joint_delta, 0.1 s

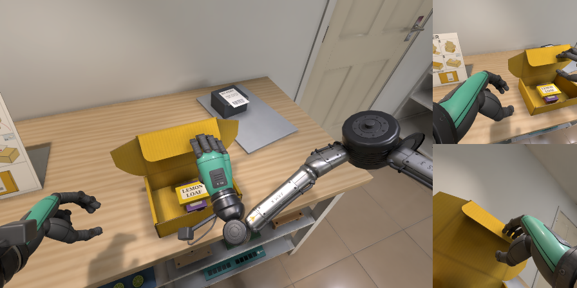R joints 88 12 -115 100 -19 -106 112, 561 18 175, 90 -16 -40, 40 -6 92, 46, tips 15 18 124, 21 79 126, 5 78 124, -13 77 121, -27 78 109. L joints 46 86 -42 110 106 -40 21, 499 281 187, 3 -57 -82, -99 6 -8, 37, tips 15 -21 124, 23 -72 125, 6 -73 125, -10 -41 66, -21 -39 59. Torso joints 284. Base. Camera 208 187 614, 58 -38 -72, -51 -86 3

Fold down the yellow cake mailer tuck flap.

R499500501497503504500494t500500500i500492499m500497501r501501500l500500500 L500498500498499499500501t500500500i500500501m500500500r500500500l500500500 B500500500
